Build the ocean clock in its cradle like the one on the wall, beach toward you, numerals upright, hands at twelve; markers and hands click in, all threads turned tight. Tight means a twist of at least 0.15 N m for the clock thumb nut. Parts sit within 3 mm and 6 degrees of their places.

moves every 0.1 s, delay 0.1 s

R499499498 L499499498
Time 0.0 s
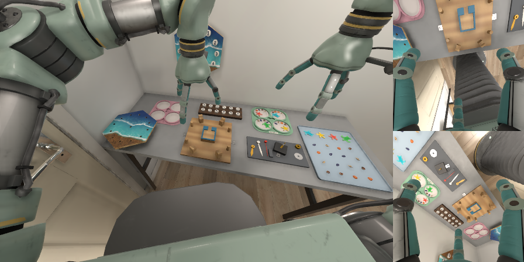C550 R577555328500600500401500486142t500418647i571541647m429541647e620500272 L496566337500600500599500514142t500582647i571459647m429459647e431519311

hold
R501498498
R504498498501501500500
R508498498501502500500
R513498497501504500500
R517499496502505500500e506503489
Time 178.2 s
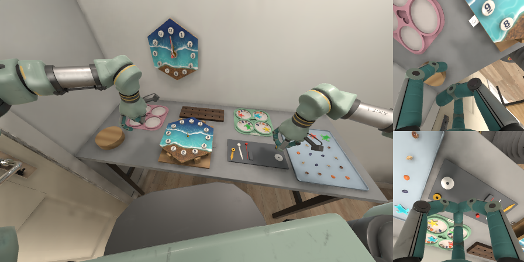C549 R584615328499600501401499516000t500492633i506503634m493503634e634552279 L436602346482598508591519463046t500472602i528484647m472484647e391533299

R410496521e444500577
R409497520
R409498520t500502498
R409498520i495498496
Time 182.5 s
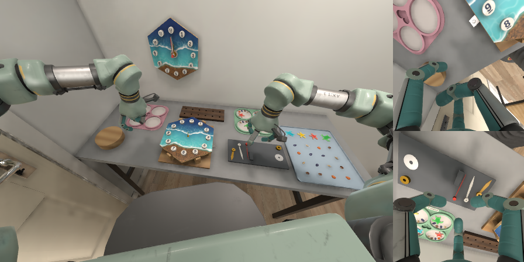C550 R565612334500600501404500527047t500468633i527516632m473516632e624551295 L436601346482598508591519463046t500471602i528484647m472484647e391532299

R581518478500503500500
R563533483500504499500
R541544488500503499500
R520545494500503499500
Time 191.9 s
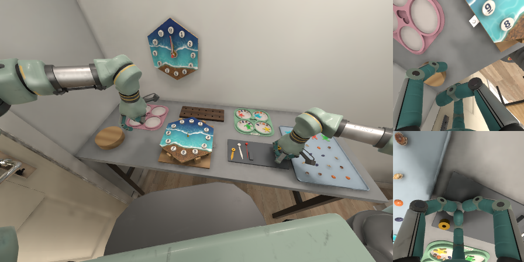C550 R595637326500600500403500524009t500489633i514508632m491505633e636556272 L436601346482598508591519463046t500471602i528484647m472484647e391532299

Rt500505500m504497500
Rt500503500m502499500
Rt500502498i496498498m504497497
Rt500504496i494497497m506496495
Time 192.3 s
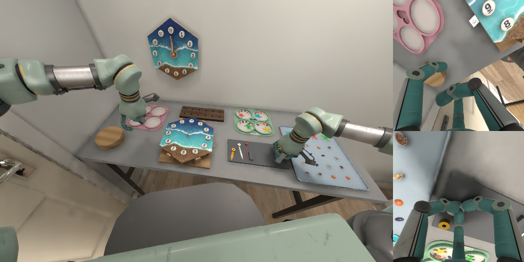C550 R595637326500600500403500524005t500493634i514508632m494504634e636556273 L436601346482598508591519463046t500471602i528484647m472484647e391533299

Rt500504497
R499496499i497498499m505496496
R499491499
R499484499
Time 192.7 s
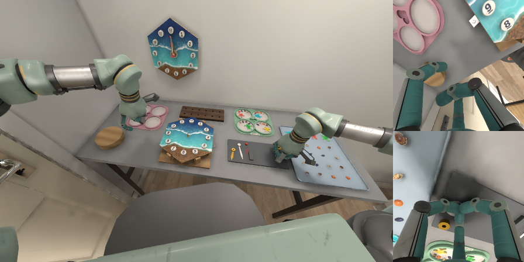C550 R595637326500600500403500524000t500493632i509506630m495505633e636556272 L436601346482598508591519463046t500472602i528484647m472484647e391532299

R500477499
R499466499
R497457499t500502499i500500501m503496498
R483449503
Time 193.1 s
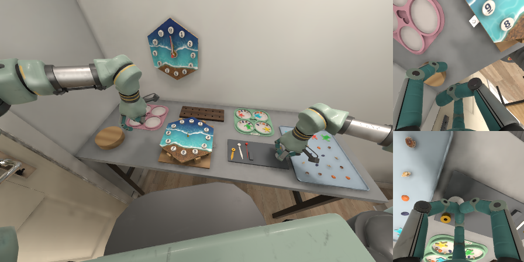C550 R595631326500600500403500524000t500493633i509505630m495505633e637555271 L436601346482598508591519463046t500471602i528484647m472484647e391532299

R466448507
R443459513t500503498
R426475517e469496564 Le501501501
R415489519
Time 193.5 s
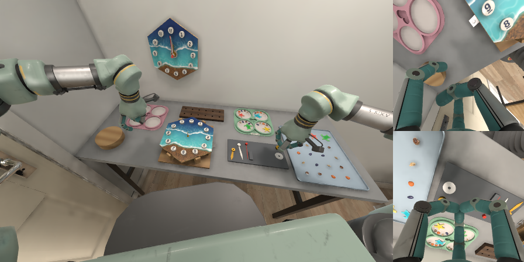C549 R587616328500600500403500524000t500493633i510505631m495505633e635553277 L436601346482598508591519463046t500472602i528484647m472484647e391533299

R410495520
R409498520t500502498m503497497
R409498520
R409499519
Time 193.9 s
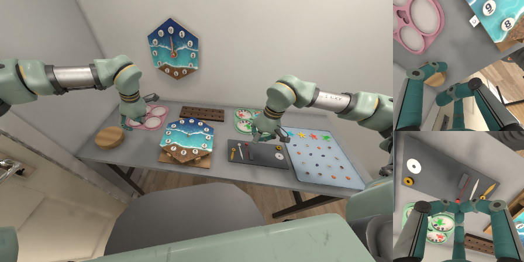C550 R560613335501600500403501524000t500493633i510505631m495505633e621553300 L436602346482598507591519463046t500471602i528484647m472484647e391533299

R409499519
R409499520
R409498520e416501545
R409498520
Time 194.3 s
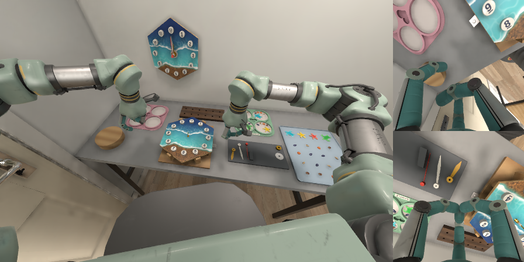C550 R532614342501600500403501524001t500493633i510505631m495505633e598555319 L436601346482598508591519463046t500472602i528484647m472484647e391532299

R410498520
R416499518
R426499516
R442500512
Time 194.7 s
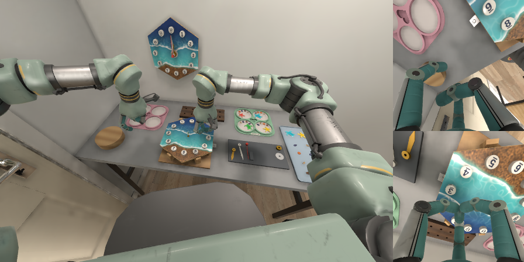C550 R504613349501600499403501524001t500493633i510505631m495505633e571555330 L437601345482598508591519463046t500472602i528484647m472484647e392532298

R459500508
R477500504
hold
R497499500
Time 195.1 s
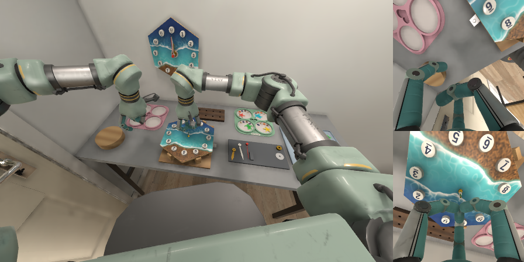C550 R488614352501600500403501524001t500493633i510505631m495505633e556555332 L437601345482598508591519463046t500471602i528484647m472484647e392532298

Rm502498498
hold
R501499499
Rt500501499
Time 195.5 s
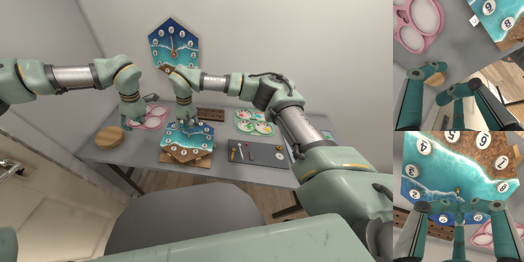C550 R487614353500600500403500524001t500493633i510505631m495505633e554555332 L437601345482598508591519463046t500472602i528484647m472484647e392532298

hold
R503499499
hold
hold
hold
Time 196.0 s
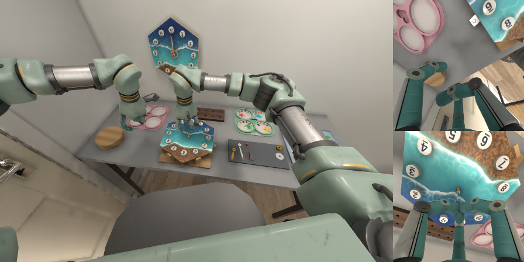C550 R488614353500600500403500524001t500493633i510505631m495505633e555555332 L437601345482598508591519463046t500471602i528484647m472484647e392532298

hold
R501499498
hold
R502496498t500500499i501500500m501499498
R504490498t500491501i506504501m493503500
R512485497t500480501i514508502m482510501
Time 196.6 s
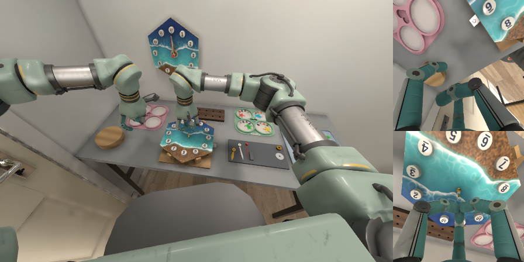C550 R488614352500600500403500524001t500492632i510505631m495505632e555555332 L437601345482598508591519463046t500471602i528484647m472484647e392532298

R525485493500499500500t500476500i516510501m478512500
R542489489m483509500
R561495485i507504500
R575499483500499500500t500498500
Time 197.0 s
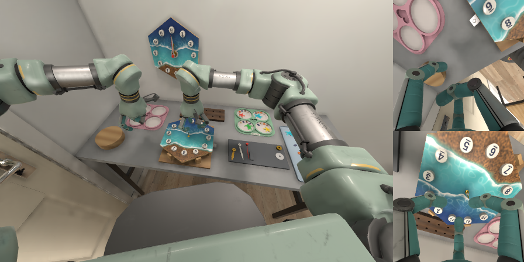C550 R496610351500600500403500523045t500468633i525515633m474516633e562552332 L437601345482598508591519463046t500472602i528484647m472484647e392532298

R584501480500498500500
R588502479t500501500m500499500
R589503478499498500500t500501500
R590503478499498500500
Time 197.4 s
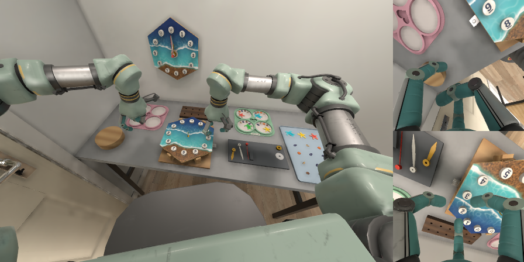C550 R522610345500600501402500522048t500468633i527516633m472516633e586553326 L436601345482598508591519463046t500471602i528484647m472484647e391532298

R590503478
R590503478500498500500
R589503478500498499500
R589503478500498499500
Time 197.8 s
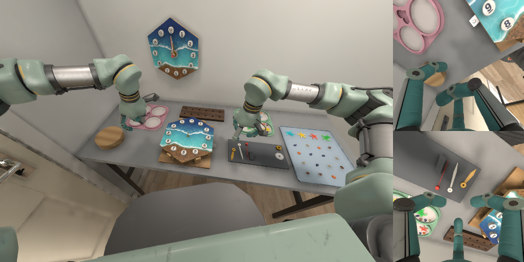C550 R550612338499600500402499520047t500468633i527516633m473516633e611553310 L436601346482598508591519463046t500471602i528484647m472484647e391532299

R589502477500498499500
R588504478
R586510478500498500500
R577521481
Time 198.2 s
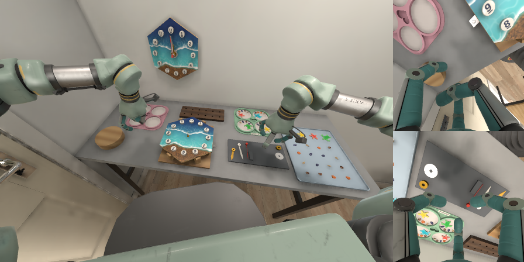C550 R578613332500600500402500518047t500468633i527516633m473516633e629552288 L436601346482598508591519463046t500472602i528484647m472484647e391532299

R557537485
R535546490500499499500
R516544495500499499500
R506533498500499499500
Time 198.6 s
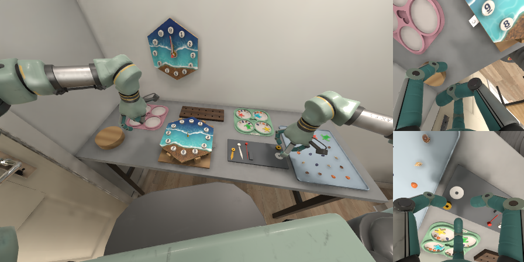C549 R596625328499600500401499516047t500468633i527516633m473515633e637554272 L436601346482598508591519463046t500471602i528484647m472484647e391532299

R501518498
R499508498
hold
hold
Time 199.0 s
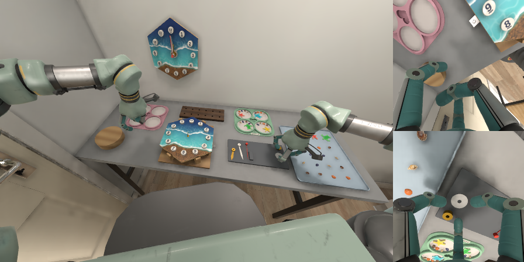C550 R597632327500600500401500516047t500468633i527516633m473515633e637555271 L436601346482598507591519463046t500472602i528484647m472484647e391532299

hold
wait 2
R499498499
R498497499
hold
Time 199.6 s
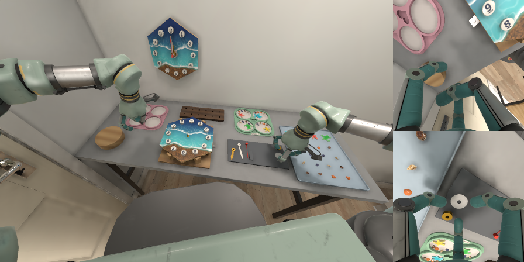C550 R597632327500600500401500516047t500468633i527516633m473515633e637556271 L436601346482598508591519463046t500472602i528484647m472484647e391532299

hold
R498498500
hold
hold
R499499499
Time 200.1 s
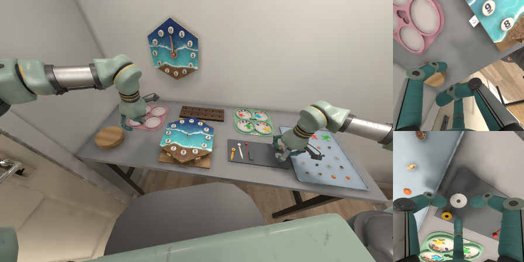C550 R596631328500600500401500516047t500468633i527516633m473515633e637556272 L436601346482598508591519463046t500471602i528484647m472484647e391532299

R499503498
R499507498
R499510498
R499511499
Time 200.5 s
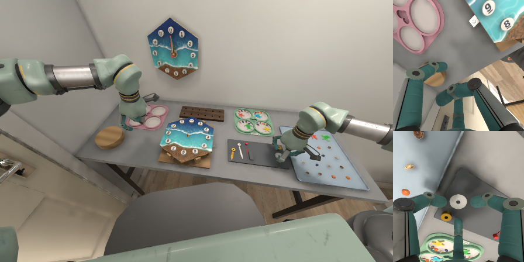C550 R596633327500600500401500516047t500468633i527516633m473515633e636556272 L436601346482598508591519463046t500472602i528484647m472484647e391532299

R499510499
R499508499
hold
hold
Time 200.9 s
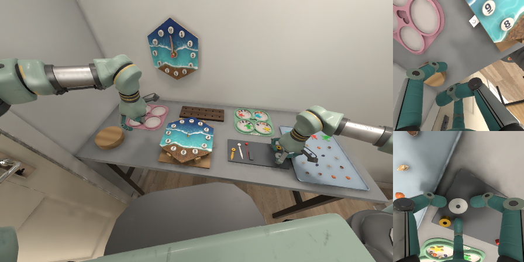C550 R596636327500600500401500516047t500468633i527516633m473515633e636557273 L436601346482598508591519463046t500471602i528484647m472484647e391532299

hold
hold
Rt500504500i496497500m504498500
hold
Ri495498500m504498500
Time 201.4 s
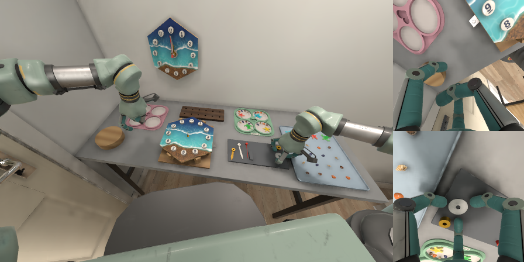C550 R596637327500600500401500516046t500469633i527515633m473515633e636557273 L436601346482598508591519463046t500471602i528484647m472484647e391532299

Rt500505500i495498500m504498500
Rt500506500i495498500m504498500
Ri496497500m504498500
Rt500503500i496497500m504498500
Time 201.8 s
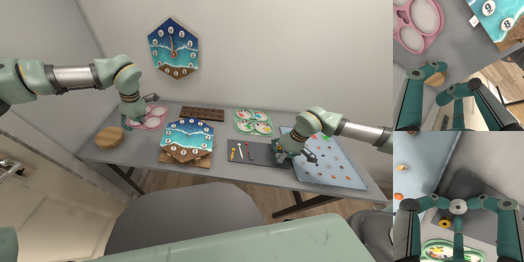C550 R596637327500600500401500516032t500476633i520512633m479512633e636557273 L436601346482598508591519463046t500472602i528484647m472484647e391532299

Rt500503500i496497500m504497500
Rt500503500i495497500m504497500
Rt500504500i495498500m504497500
R500499499t500504500i500500499m500501500
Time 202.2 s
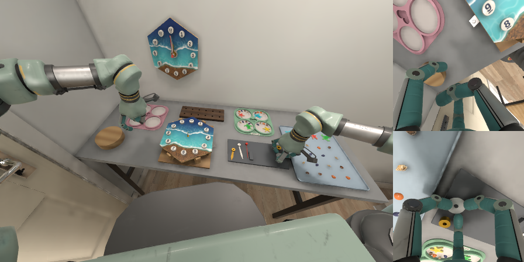C550 R596637327500600500401500516024t500479633i517509633m482510633e636557273 L436601346482598508591519463046t500471602i528484647m472484647e391532299

Rt500504500
Rt500504500
Rt500504500i501501500
Rt500504500
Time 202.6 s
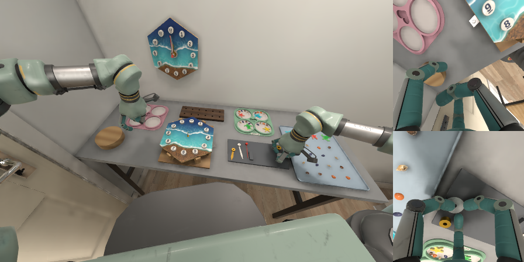C550 R596637328500600500401500516020t500484633i516509632m483510633e636557273 L436601346482598508591519463046t500472602i528484647m472484647e391532299

Rt500504500
Rt500504500
Rt500504500
Rt500504500
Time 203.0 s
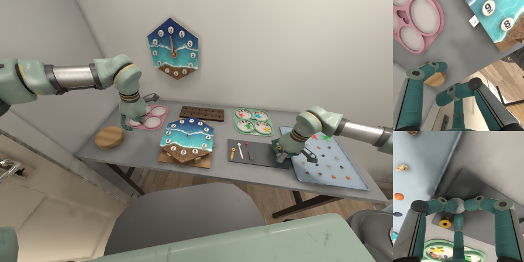C550 R596637327500600500401500516017t500490632i516509632m482511633e636557273 L436601346482598508591519463046t500471602i528484647m472484647e391532299

Rt500504500
Rt500504500
Rt500501499i497498499m504497498
Rt500502498i494497498m506496497
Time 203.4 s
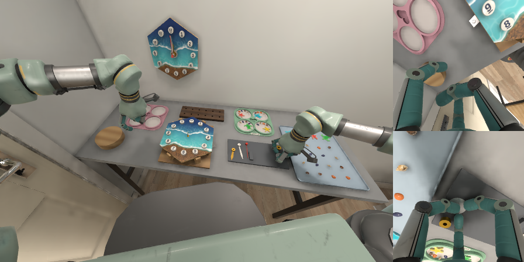C550 R596637327500600500401500516014t500494632i516509632m482511633e636557273 L436601346482598508591519463046t500472602i528484647m472484647e391532299

Ri494497498m506496497
Rt500501501i497498501m503498501
Ri498498502m502499502
Ri498498502m502499502
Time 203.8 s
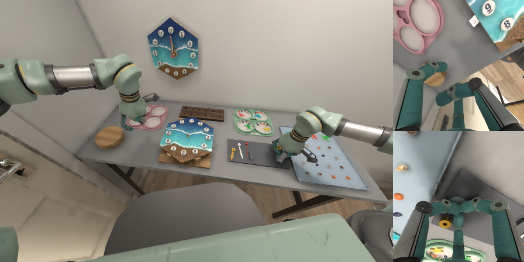C550 R596637327500600500401500516005t500496631i511507632m488507631e636557273 L436601346482598508591519463046t500472602i528484647m472484647e391532299

Ri496498501m504498501
R499497499i496498500m504498500
R499494499i495497500m505497500
R499488499i495497499m505497499
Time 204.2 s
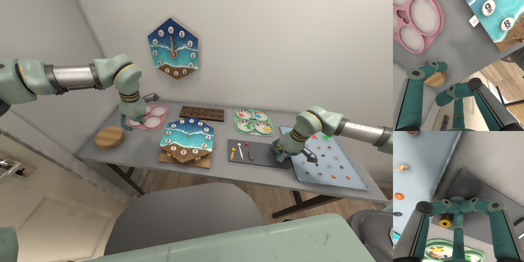C549 R596637327500600500401500516001t500495633i509505634m491506633e636557273 L436601346482598508591519463046t500471602i528484647m472484647e391532299

R499481499i495497499m505497499
R499471499t500503498i496498497m503498497
R499461499t500504498i495497496m504498497
R490452501e499488504 Le501501501
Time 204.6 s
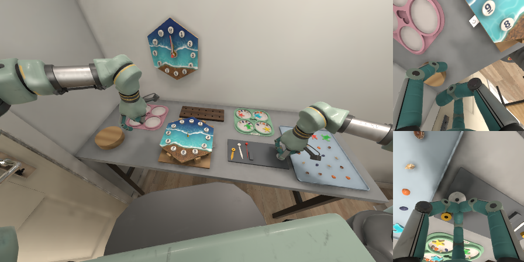C550 R596632327500600500401500516000t500494634i507504635m492504634e636556272 L436601346482598508591519463046t500472602i528484647m472484647e391532299

R474447504m504498497
R453453509t500503498i496498497
R433468514
R419483517
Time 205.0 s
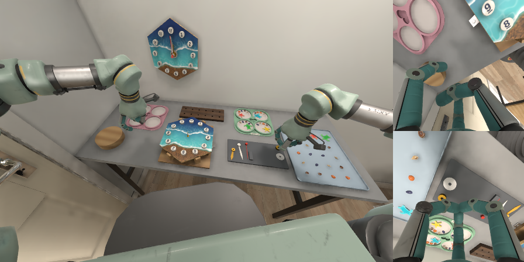C549 R588616330500600500401500516000t500495633i507504634m492505634e635553275 L436601346482598508591519463046t500471602i528484647m472484647e391533299

R412493519t500502498
R409497519i496498497
R408498518e438503572 Le501501501
R408498518i497499497
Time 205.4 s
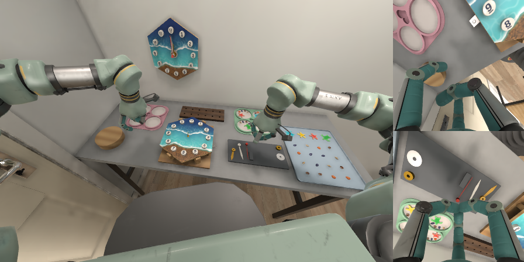C550 R561614336500600500401500516000t500495633i507504634m492505633e623553297 L436602346482598507591519463046t500472602i528484647m472484647e391533299

R408498518t500502498
R408498518
R408499519
R408499519
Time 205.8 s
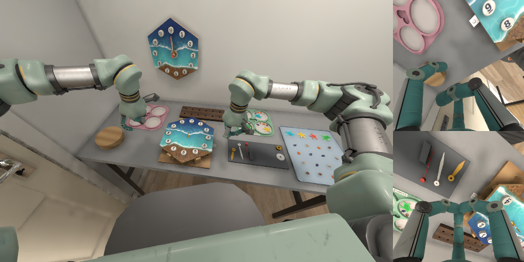C550 R532613342500600500401501516000t500495633i507505633m492505633e601554317 L436601346482598508591519463046t500471602i528484647m472484647e391533299

R408499519
R412498517m503499498
R419498515
R433499513
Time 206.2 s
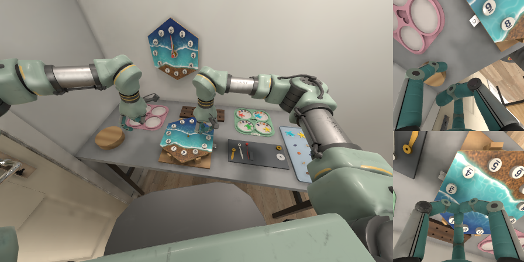C550 R504613349501600499401501516000t500495632i507505633m492505633e575555329 L437602345482598508591519463046t500471602i528484647m472484647e392533298

R449500510
R468500506t500501499
R483500503
hold
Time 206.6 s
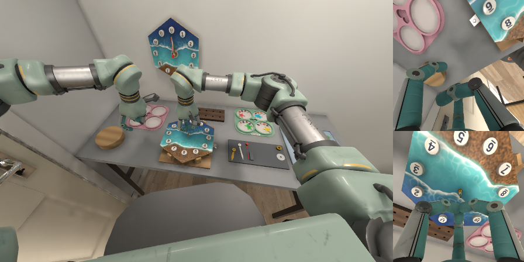C550 R488614352501600499401501516000t500494632i507505633m493505633e556555332 L437602345482598508591519463046t500472602i528484647m472484647e392532298

hold
R501499499i497499498
hold
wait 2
R502499499
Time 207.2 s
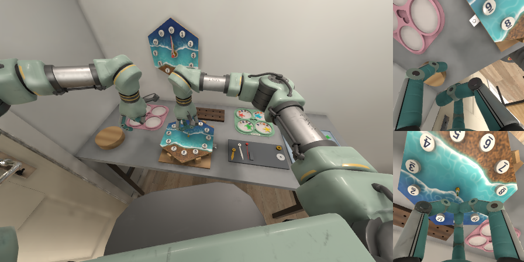C550 R487614353500600500401500516000t500494632i507505633m493505633e554555332 L437602345482598508591519463046t500471602i528484647m472484647e392533298

R503499498
hold
hold
hold
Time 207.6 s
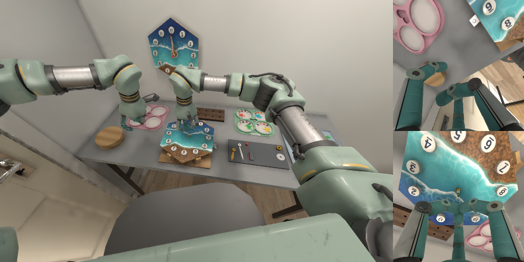C550 R487614352500600500401500516000t500494632i507505633m493505633e555555332 L437602345482598508591519463046t500471602i528484647m472484647e392533298

hold
R504492499500499500500t500498499i500501498m500500498
R509485497500498500500t500487502i509506500m492505500
R522483494500495500500t500477501i518511500m483510500
R537487490500491500500t500475501i520512501m481511501
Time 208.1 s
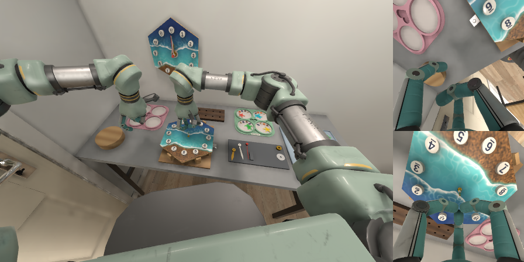C550 R489612352500600500401500514010t500487633i511508632m489507632e556554332 L437602345482598508591519463046t500472602i528484647m472484647e392533298

R556494486500487500500t500484499i514508500m486508500
R571498483500484500500
R583501480500483500500t500499499i502501500
R588502478500482500500i501499500
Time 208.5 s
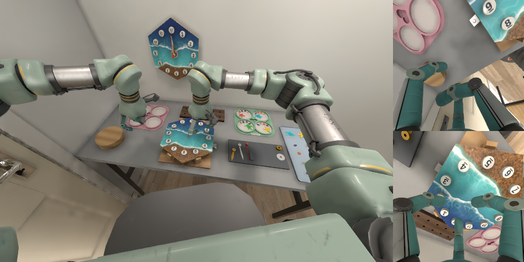C550 R506610348500600500400500501049t500467633i528517633m473516633e571552330 L437602345482598508591519463046t500471602i528484647m472484647e392533298

R590503477500481500500t500501500i500499500
R590503477500480500500
R590503477499480499500t500501500i499499500m500499500
R590503478499480499500
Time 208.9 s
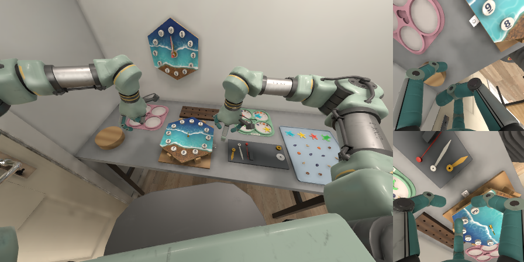C550 R534611342499600501402500480049t500468633i528517633m472517633e597551320 L436601346482598508591519463046t500472602i528484647m472484647e391533299

R590502478499480499500
R590502478500480500500
R590502477500480500500
R590504477500480500500
